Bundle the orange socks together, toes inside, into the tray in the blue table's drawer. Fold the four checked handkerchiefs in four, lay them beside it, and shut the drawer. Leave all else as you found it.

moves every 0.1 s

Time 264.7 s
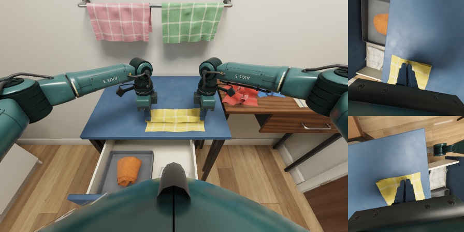C548 R533617351500599486500486401002e586547308 L475618351500599486500514599002e420552308 E500548

hold
R500501498 L500500498
R500501496 L500501495
R500503494 L500503494
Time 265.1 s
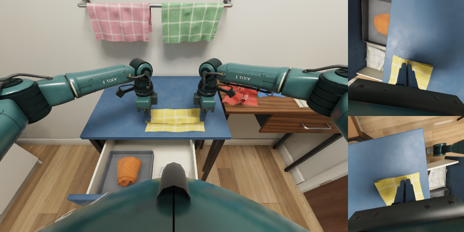C548 R533617350500599486500486401002e587547308 L475618349500599486500514599002e420552308 E500548

R500505494 L500505495501500501500
R500507496504500500500 L500507497505500501500
R500507500509500500500 L500508500508500500500
R500506502510500500500 L500507502509500500500
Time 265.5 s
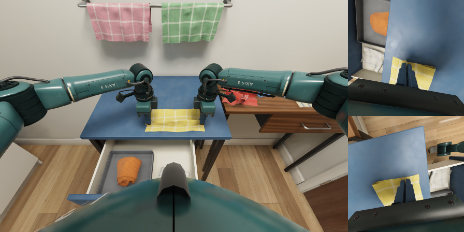C548 R533620349500600494500494400002e589547307 L475621349500600494500506600002e417553307 E500548

R500505503508500500500 L500505503508500500500
R500503502505500500500 L500503502505500500500
hold
hold
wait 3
